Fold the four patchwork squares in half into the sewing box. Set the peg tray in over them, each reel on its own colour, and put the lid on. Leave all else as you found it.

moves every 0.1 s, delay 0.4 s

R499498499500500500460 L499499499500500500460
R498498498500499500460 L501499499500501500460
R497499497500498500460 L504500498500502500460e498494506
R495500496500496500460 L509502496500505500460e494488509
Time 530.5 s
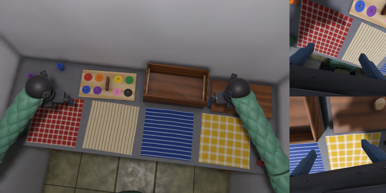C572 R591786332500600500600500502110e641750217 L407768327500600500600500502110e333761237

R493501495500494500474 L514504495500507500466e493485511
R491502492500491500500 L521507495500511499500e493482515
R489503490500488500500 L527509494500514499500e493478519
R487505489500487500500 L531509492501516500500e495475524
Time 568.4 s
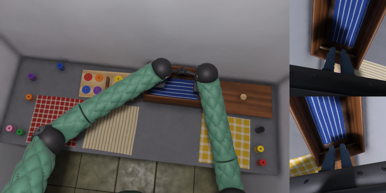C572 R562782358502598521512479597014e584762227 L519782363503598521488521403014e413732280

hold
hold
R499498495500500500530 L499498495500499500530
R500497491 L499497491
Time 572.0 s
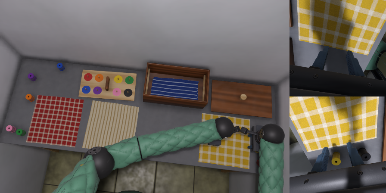C572 R627804292500600501513499599044e608759167 L579804298500600500487500401044e457741262

R499521499500500500500 L499521498e508491506
R499524499 L499523500e509492504
R500522500500500500500 L499522499499500499500e510493503
R500517499 L499518499e510491504
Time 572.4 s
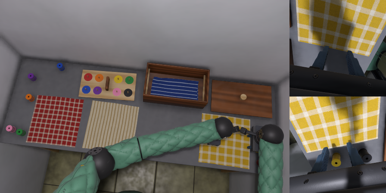C572 R627807292500600500513500599044e608759166 L579807299500600500487500401044e458742261

R499511499500500500500 L498512499e509493503
R499507499 L499506499
L499501499
hold
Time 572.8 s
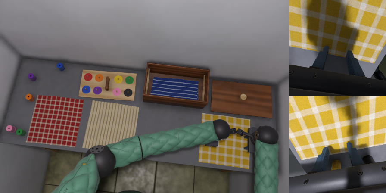C572 R627817292500600500513500599044e606761167 L579817298500600500487500401044e459739263

L499498499
hold
hold
R499500499 L499499499
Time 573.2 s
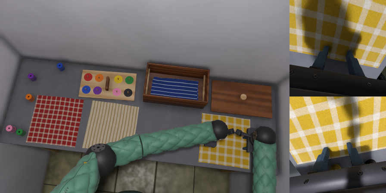C572 R627821292500600500513500599044e605761167 L579821298500600500487500401044e459738264

R499501499 L499500499
R499501499 L499501499
R499501499 L499501499
L499502499
R499502499
hold
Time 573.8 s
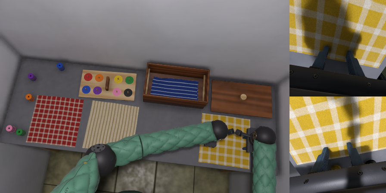C572 R627822292500600500513500599044e605761167 L579821298500600499487500401044e459738264

L499501499
hold
hold
R499501499500500500490 L499501499500500500490
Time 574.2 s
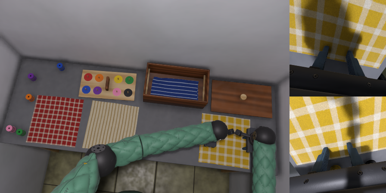C572 R627822292500600500513500599044e605761167 L579822298500600500487500401044e460738264

R499501499500500500490 L499501499500500500490
R499501499500500500490 L499501499500500500490
R499501498500500500490 L499501499500500500490
R499501498500500500490 L499501499500500500490
R499501498500500500490 L499501499500500500490
R499501499500500500490 L499501499500500500490
R499501499500500500490 L499501499500500500490
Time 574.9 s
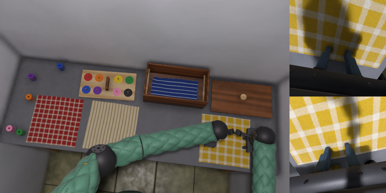C572 R627822292500600500513500599034e605761168 L579822299500600500487500401034e460738264

R499501499500500500492 L499501498500500500492
R499501498500500500494 L499501498500500500493
hold
R499501498500500500495 L498501499500500500495
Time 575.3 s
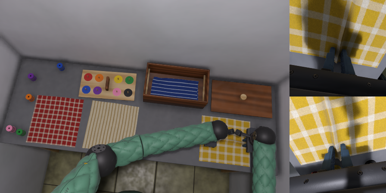C572 R627822292500600500513500599015e605761167 L579822299500600500487500401015e460738264

hold
hold
hold
hold
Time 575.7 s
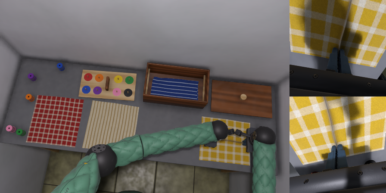C572 R627822292500600500513500599002e605761167 L579822299500600500487500401004e460738264

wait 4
R499502498
hold
hold
R499499498 L499499499
R499496498 L498496499
R499490498 L498490499
R499483499 L499482499
R499476499501500500500 L499476499501500499500
R499471499 L498472498
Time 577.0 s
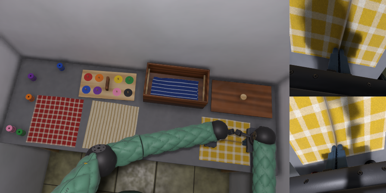C572 R627822292500600500513500599002e605761167 L579821298500600500487500401002e460738264

R499467499502500499500e505497503 L498468498502500500500
R500466499e504498504 L499466499
R499465499501500500500 L499465500502501500500
R498464500501500500500 L498465500
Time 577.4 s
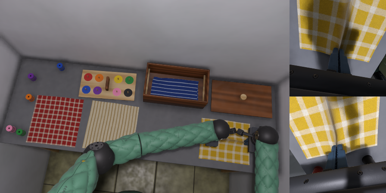C572 R627814292500600501513499599002e607760166 L579814299501600501487501401002e458738266

R494465502502500500500 L493466501502500500500
R487469504502500500500 L486469504
R476476509502500499500e494505514 L475476510502500500500e481492514
R467484514503500499500e488509518 L467485514503500500500
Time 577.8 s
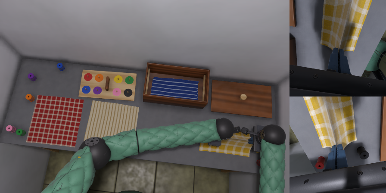C572 R627800292500600503513497599002e609759166 L578800298501600504486504401002e454735270

R460491517503500500500e486511519 L460492517503499500500
R458495518503500500500e485511520 L458494518503499500500
R458496518503500499500e484510521 L458496518503500500500
R459496518503500500500e483510521 L458496517503500500500
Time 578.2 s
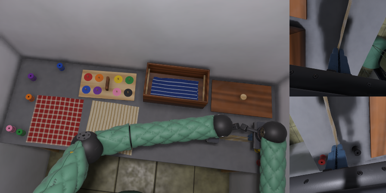C572 R620789295501600506513494599002e609759167 L571789302501600506487507401002e447732275

R459496518503499500500e482510522 L458497517503500500500
R458496518503499500500e481510522 L458497518503500500500
R457496518503500499500e481509522 L457496518503500500500
R457496518503500499500e480509523 L456496518502500499500
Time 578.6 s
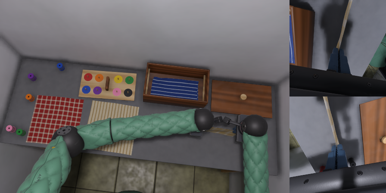C572 R602787303502599510513490599002e603763174 L554787309501599511487511401002e431732279

R457496518503500500500 L456496518502500499500
R458496519503500500500 L457496519503499500500
R463496520504500500500 L463497519503499500500
R467497521e481505525 L467498521503500500500
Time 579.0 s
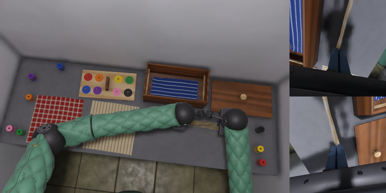C572 R585786311502599514512486598002e595767181 L536786317502599515487515402002e414731281

R475499523502500500500e483504528 L475498523
R484499525e487501530 L483499526502500500500
R493500527e492498530 L492501527
R498501529501500500500e494497531 L498501528
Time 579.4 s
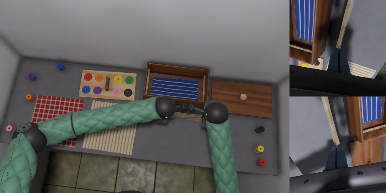C572 R568785320502598518512481597002e587770190 L519785325503598519488519402002e398729281

R501502529e495496531 L501501528
R502502527e496495529 L502502527
R502502526e496494528 L502503527
R502504524e496495526 L502505524500500500500
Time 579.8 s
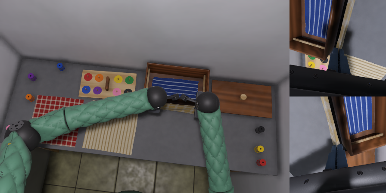C572 R562786331502598519512481597002e581771200 L513786337503598520488521403002e393726283

R502507521e496495524 L502507521
R502510519499500500500e496495522 L501509519499500500500
R502512516e495495521 L501511516
R502513515499500500500 L502513515499500500500
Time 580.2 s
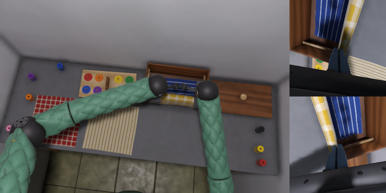C572 R563788343502598519512481597002e580769211 L515788349502598520488520403002e398723285

R501514513499500500500 L501515514499500500500
R501514513499500500500 L501515513499500500500
R501515512499500500500 L501515512499500500500
R501515511499500500500 L500515511499500500500
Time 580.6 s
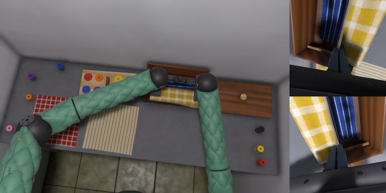C572 R564793351502598518512482598002e578768218 L516793357502598518488518402002e403722287

R500515511499500500500 L500515510499500500500
R500515510499500500500 L500515509499500500500
R501516509 L500515509
R501515509501500499500 L501515509502500500500
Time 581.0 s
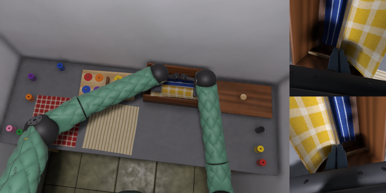C572 R565800357502599516512484598002e577766223 L516800363502599516488516402002e409723287

R501516509503500499500 L500516509504500500500
R500516508506500499500e492500505 L500516509505500499500
R500513507507500499500e492502502 L500513508507500499500
R500509507507500499500 L500509506508500499500
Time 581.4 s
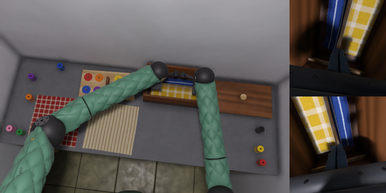C572 R566808362501599514512486598002e576765227 L517807368502599514488515402002e415724286

R501505506507500499500 L500506505507500499500
R500503504507500499500 L500504504506500499500
R500502503505500499500 L500502503505500499500
R500501501503500499500
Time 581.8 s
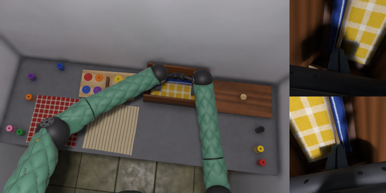C572 R566815366502598522512478597002e574766227 L517814372503597522488523403002e418726285

L499500500
R499500499
hold
L499499499
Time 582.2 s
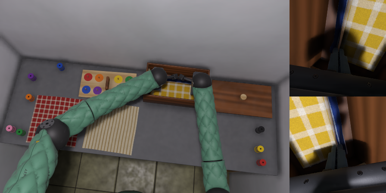C572 R566816368504596529512470595002e574767225 L518816374504595530488530405002e418727284

L499498499
hold
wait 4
L499498499
hold
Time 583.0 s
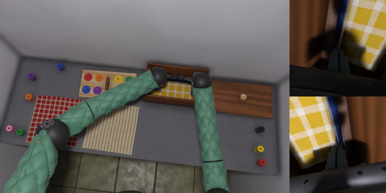C572 R566816368504595530512470595002e573767225 L518816374504595530488530405002e418727284

hold
R499500498500500500512 L499498499500500500512
hold
hold
R500500499
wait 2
L499498499501500500500
R499497500501500500500 L499499500
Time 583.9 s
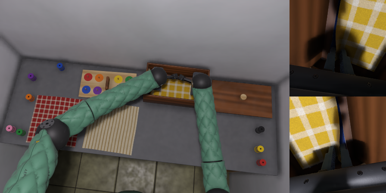C572 R566817368504595530512470595014e573767224 L518816374504595530488530405014e418727284

R499497502502500500500 L499499501502500499500
R499497503503500499500 L500498503503500499500
R500497504503500499500 L500497504504500500500
R500497505504500499500 L500496505504500500500
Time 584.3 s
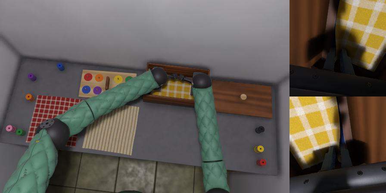C572 R566817368504595530512470595014e574767224 L518816374504595530488530405014e418727284

R500497505504500500500 L499496504504499499500
R499497504504499500500 L499496504504499499500
R500495503503499499500 L500496503503500500500
R500493503503500499500 L500494503503500500500
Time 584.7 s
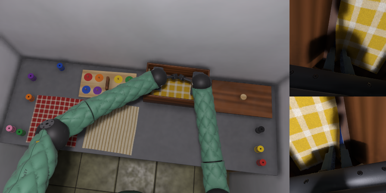C572 R566816370504594533512466593014e573767224 L518816376504594534488534407014e418727284

R500490502 L499491502
R499486500500500500500 L499486500500500500500
R499480499499500500500 L499480498499500500500
R499476497498500500500 L499477497498500500500
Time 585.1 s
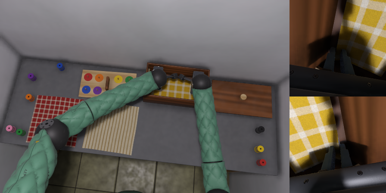C572 R567816372505592538511462592014e574767224 L518815378504592538489539408014e418727284

R499475495497500500500 L498475495497500500500
R498473494497500501500 L499472493496500500500
R498471492496500501500e499496512 L498471491495500501500
R498468489494500501500 L498468490495500501500
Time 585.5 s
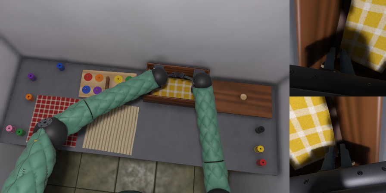C572 R567811373505592539511461591014e575767224 L518810379504592539489540409014e416726285

R497468487494500501500 L497468487494500501500e498488508
R498470485494500500500 L497471485494500501500e497488507
R497474484494500500500 L498474483495500500500
R497479483495500501500 L498480482495500500500
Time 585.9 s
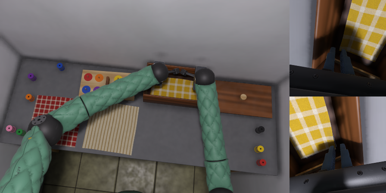C572 R567800370504594535511465593014e576766226 L518800376504594534489535407014e412723287

R497484483496500501500 L497485482495500501500
R498488485496500500500 L497488485496500501500
R498491489497500500500 L498491489
R498494492 L498494493498500500500
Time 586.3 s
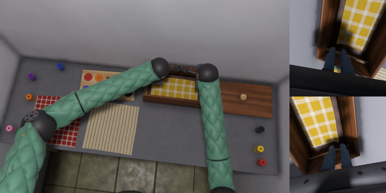C572 R566788364503596526511473596014e578765227 L517787370503596527489527404014e407719290

R498496495499500500500 L499496495
hold
hold
hold
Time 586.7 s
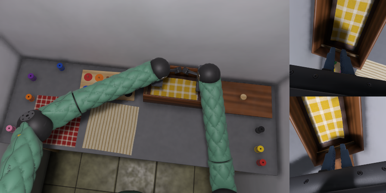C572 R565783359503598521511478597014e579765226 L516783364502598522489522403014e405718290

Le508506497
Le513520488
Le518530480
Le521533476
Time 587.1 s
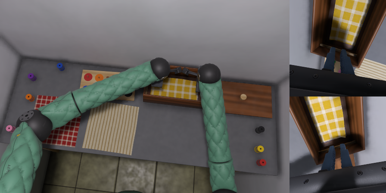C572 R565782358503598520511479597014e580765226 L516782364502598521489521403014e405718290

Le524532475
Le526530475
Le527527476
Le529524476
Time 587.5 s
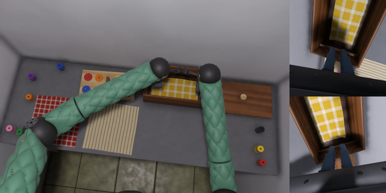C572 R565782358503598520511479597014e580765226 L516782364503598520488521403014e407725285

Le531522476
Le533519476
Le535517476
Le536515476
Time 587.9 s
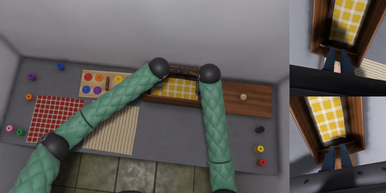C572 R565782358503598520511479597014e580765226 L516782363503598520489520403014e415739274

Le538512477
Le538509479
Le538506480
Le527502488
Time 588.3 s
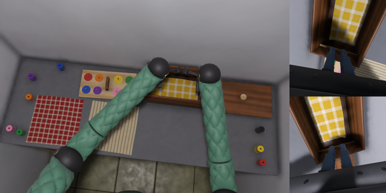C572 R565782358503598520511479597014e580765226 L516782364503598520489520403014e427749263

hold
hold
R496498497500500500530 L496498498501500500530
R493498494 L492498494
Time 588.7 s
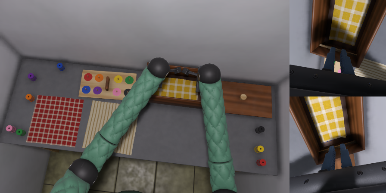C572 R565782358503598520511479597014e579765226 L516782363503598520489520403014e441755252

R487499489501500500500 L487499489
R481499484e489506493 L481499485501500500500
R474500479501500500500e486509489 L473500479
R467500476e485510486 L467500475502500500500
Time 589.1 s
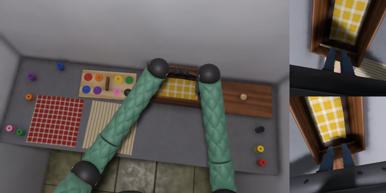C572 R564782357502598520511479597031e579765226 L515782363503598521489521403024e443755250

R462501474501500500500e484510485 L463502474
R461501475502500499500e483509485 L461502475501500500500
R459503477e481508488 L459503478
R457503480500500500500e479507492 L457504480
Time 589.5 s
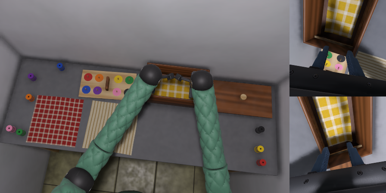C572 R555783350502598522512478597044e576768221 L506783356503597522489522403044e436760244

R456503484e477506498 L456504484
R455504486498500501500e475505501 L455504486498500501500
R453504487e473504503 L453504487
R452504488498499500500e473503505 L453504488498500500500
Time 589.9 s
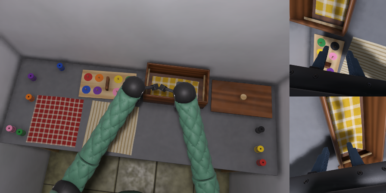C572 R539784340503597524511476596044e569772212 L490784346503597524489524404044e423768233

R453504490498499500500e473503506 L453505489498500500500
R453504490498500500500e472502507 L453504490498499500500
R453504490498500500500e471501506 L453505490498499500500
R453505490498500500500e471501506 L452504490498500501500
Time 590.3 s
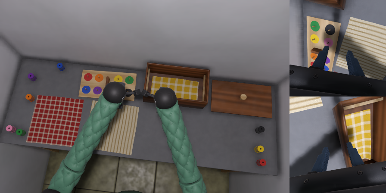C572 R520786334502598522512478597044e559775210 L471786340502597522488522403044e410771225

R455504491498500501500e471500507 L454505490497500501500
R454504491498499501500e471500506 L454505491
R454504491498499500500e470499506 L454504490498499500500
R455504491498500500500 L455504489498500500500
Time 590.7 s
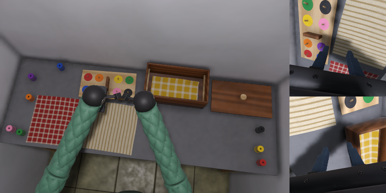C572 R500789330502598519511481598044e548776211 L451789336502598519489520403044e397773218

R454504490498500501500 L454504490498500501500e476496488
R454504490498499501500 L454504490498500501500e477496489
R455504490 L455504490498499500500e476495489
R455504490498500500500 L455504490498499500500e475494490
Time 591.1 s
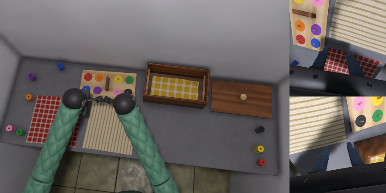C572 R480791327502599516511484598044e536777211 L431791332502599516489516402044e385772212

R454504490498500500500e479494513 L454504490498499501500e475494490
R455505491498500501500e490493521 L455504491498500501500e476493491
R455506492498499501500e497492527 L455505491498500501500e476492491
R455506493498499501500e496490531 L455506492498500500500e477492492
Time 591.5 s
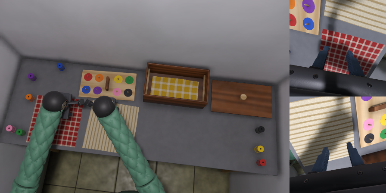C572 R460793323502599513510487599044e524776212 L411793328502599513490514401044e374771205

R455507493497500501500e492488532 L455507493497500500500e478491495
R456508494496500501500e490486533 L456508494496500501500e480491498
R456509496496500502500e485485532 L456510495496500501500e481490500
R460510498496500502500e484484530 L460511497496500501500e483491503
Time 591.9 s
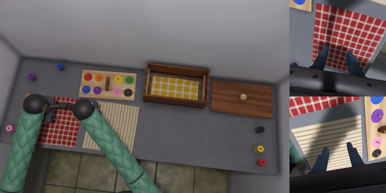C572 R440796319502600510509490599044e518773218 L392796324501599510490510401044e364768199

R467508498496500501500e482486524 L466509498496500501500e487492505
R475507499497500501500e485487520 L474506499
R483504499498500501500e490490517 L484503499498500500500
R491501499499500501500e495491516 L490501498
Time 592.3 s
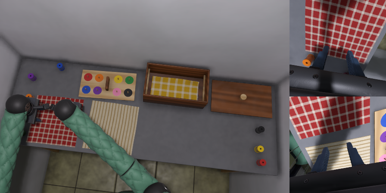C572 R421801317501600505510495599044e515768230 L373801322501600505490505401044e354764196

R497500499e497494510 L496500499
hold
hold
hold
